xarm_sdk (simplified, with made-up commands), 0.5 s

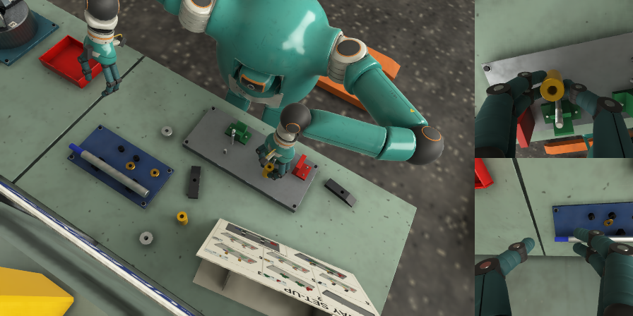R 399 -399 1040, 33 -17 -93, 23 97 -10, 52, tips 0 -35 145, 12 34 147, -12 34 147. L 406 137 939, 15 -4 -99, -42 -91 -3, 17, tips 0 18 145, 12 -17 146, -12 -16 146. Camera 803 106 1766, -43 -7 -90, -36 93 9
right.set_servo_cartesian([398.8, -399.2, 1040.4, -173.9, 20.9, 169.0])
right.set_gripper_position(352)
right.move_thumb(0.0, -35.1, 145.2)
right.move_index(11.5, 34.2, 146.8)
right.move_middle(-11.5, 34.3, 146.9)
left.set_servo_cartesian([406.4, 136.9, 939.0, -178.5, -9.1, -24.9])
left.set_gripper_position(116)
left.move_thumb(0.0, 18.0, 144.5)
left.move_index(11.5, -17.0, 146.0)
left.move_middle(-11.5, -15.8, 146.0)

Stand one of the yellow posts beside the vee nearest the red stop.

right.set_servo_cartesian([398.8, -399.1, 1040.4, -173.8, 20.9, 169.1])
right.set_gripper_position(358)
right.move_thumb(0.0, -35.8, 145.3)
right.move_index(11.5, 34.7, 146.8)
right.move_middle(-11.5, 34.9, 146.9)
left.set_servo_cartesian([406.1, 136.6, 927.7, -178.4, -9.1, -24.9])
left.set_gripper_position(16)
left.move_thumb(0.0, -12.0, 128.4)
left.move_index(11.5, 8.4, 134.5)
left.move_middle(-11.5, 8.6, 134.6)
